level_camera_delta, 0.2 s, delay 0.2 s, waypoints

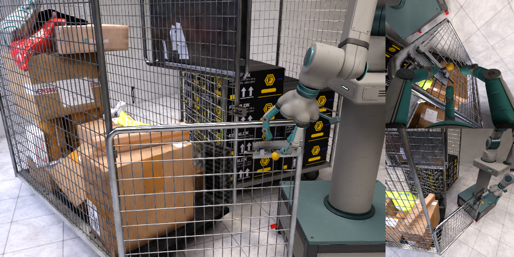R 270 397 952, -22 92 31, -84 -2 -54, 60, tips 0 -40 179, 34 20 178, -35 20 179. Camera 1138, -1 35 94, 100 2 0

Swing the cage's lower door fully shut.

R500509502499500500501i501500500m500500500
